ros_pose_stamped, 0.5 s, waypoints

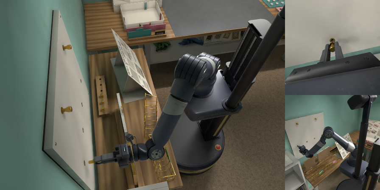R 640 366 330, 100 1 0, 0 0 -100, 16. Base. Camera 525 662 1136, -12 -57 -81, -98 20 0
pose: {position: {x: 0.6396, y: 0.3663, z: 0.3297}, orientation: {x: -0.500, y: 0.498, z: -0.499, w: 0.503}}
gripper: {position: 0.0157}
base: {forward: 0.0000, left: 0.0000, turn_left: 0.000}

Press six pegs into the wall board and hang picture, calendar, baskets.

pose: {position: {x: 0.6617, y: 0.3661, z: 0.3299}, orientation: {x: -0.503, y: 0.500, z: -0.495, w: 0.502}}
gripper: {position: 0.0000}
base: {forward: 0.0002, left: -0.0002, turn_left: 0.000}
